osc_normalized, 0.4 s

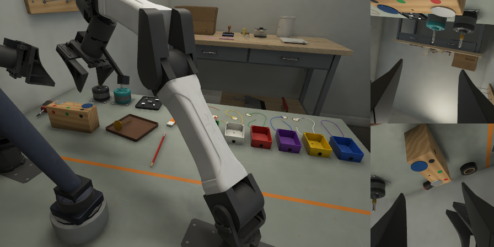R 276 188 970, 0 59 -81, -99 8 6, 75. L 260 352 962, 86 -30 -42, 33 94 0, 75. Camera -208 -288 1201, 82 30 -49, 37 -93 4

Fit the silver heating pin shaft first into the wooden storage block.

done
